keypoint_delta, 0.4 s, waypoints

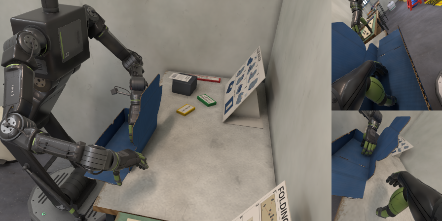R -99 755 821, 16 97 16, 61 -23 76, 78, tips 15 0 124, 21 93 125, 4 93 125, -12 94 122, -28 95 107. L -111 817 1137, 0 100 1, -3 -1 100, 70, tips 15 -3 125, 21 -88 125, 4 -88 125, -12 -91 122, -28 -92 108. Base. Camera 1614, 2 52 86, 100 -4 0

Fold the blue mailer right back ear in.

R501503501497500497503498504t500500500i500500500m500500500r500500500l500500499 L500514500498496511499502502t500500500i500496500m499495501r500500500l500500500 B500500500
